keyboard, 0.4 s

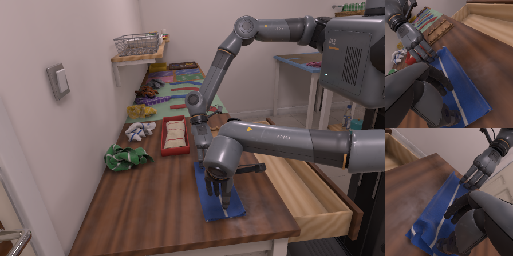R 22 485 787, 1 100 2, 12 1 -99, 40, tips 17 18 124, 26 75 125, 6 75 124, -15 75 121. L 50 483 577, 1 100 -1, 11 -1 -99, 40, tips 17 -19 124, 26 -75 124, 6 -75 124, -15 -76 121. Base. Camera 1325, -3 41 91, 100 8 0

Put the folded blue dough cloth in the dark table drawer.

R> d2 f16 s5 L> d1 f17
